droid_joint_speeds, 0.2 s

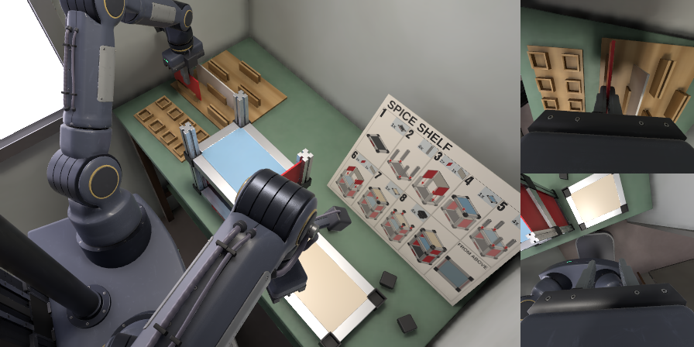R joints -55 -6 -23 103 -19 93 33, 303 -170 1144, 0 0 -100, 1 -100 0, 42. L joints 36 30 -15 85 -8 50 66, 373 564 864, 0 0 -100, 94 33 0, 3. Torso joints 495. Base. Camera 211 -342 1746, 22 49 -85, 92 -40 0

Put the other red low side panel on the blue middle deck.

[0.00, 0.00, 0.00, 0.00, 0.00, 0.00, 0.00, 0.62, -0.13, -0.29, 0.02, 0.04, -0.09, 0.28, -0.11, 1.00, 0.000, 0.000, 0.000, 0.00]
